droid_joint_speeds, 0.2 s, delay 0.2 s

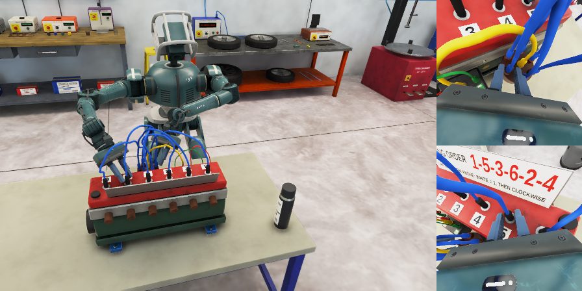R joints 101 41 -98 53 119 -53 -32, 710 -286 254, 58 43 -69, 60 -80 0, 24. L joints 101 0 -100 72 76 -46 46, 583 -162 214, 53 -48 -71, -62 -78 6, 22. Torso joints 232. Base. Camera 1608 -229 954, -80 25 -54, 27 96 5

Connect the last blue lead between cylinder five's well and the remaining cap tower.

[0.16, 0.67, 0.03, 0.74, -0.15, -0.10, 0.15, 0.78, 0.27, 0.45, 0.11, 0.87, -0.11, -0.26, 0.43, 0.80, 0.000, 0.000, 0.000, 0.00]
